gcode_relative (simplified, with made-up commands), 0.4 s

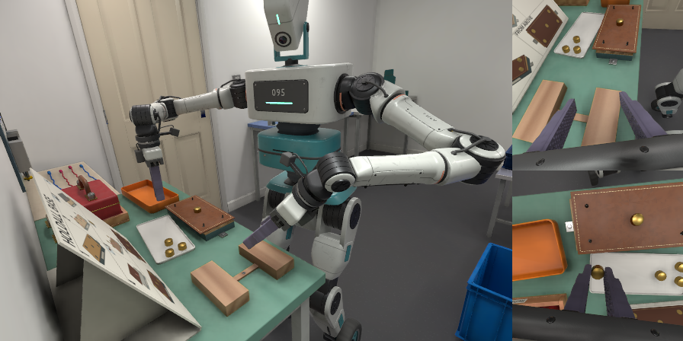R 455 -272 915, 1 0 -100, 39 92 0, 22. L 433 126 901, 12 -70 -71, -99 -17 0, 76. Base. Camera 874 517 1281, -71 -62 -34, -63 77 -7

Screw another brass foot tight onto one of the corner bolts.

T1 G91 G1 X-35.0 Y1.0 Z2.5 A-0.1 B-0.2 C42.5 S12.7
